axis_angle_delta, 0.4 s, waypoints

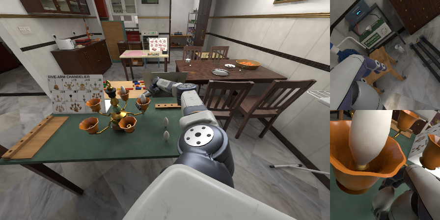R 535 -574 851, -4 29 -96, 80 58 14, 28, tips 15 26 124, 24 69 125, 6 69 125, -10 40 58, -21 40 53. L 449 551 1076, 8 4 -100, -86 -50 -9, 96, tips 15 10 124, 24 -101 126, 6 -104 125, -10 -40 66, -22 -39 59. Base. Head -63 40. Camera 89 -75 1375, 35 -68 -64, -89 -46 0

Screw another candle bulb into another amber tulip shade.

right position: -1.5 -4.7 4.0; rotation: 0.70 0.20 0.68 0.1; gripper: 1.3; thumb: 0.1 1.3 -0.3; index: -0.1 -0.7 -0.2; middle: 0.0 -0.6 -0.2; ring: 0.0 0.1 -0.1; little: 0.0 0.1 -0.2
left position: 0.0 0.0 0.0; thumb: 0.0 0.0 0.0; index: 0.0 -0.3 -0.1; middle: 0.0 0.0 0.0; ring: 0.0 0.0 0.0; little: 0.0 0.0 0.0
base: 0.0 0.0 0.0
head: 0.1 0.0
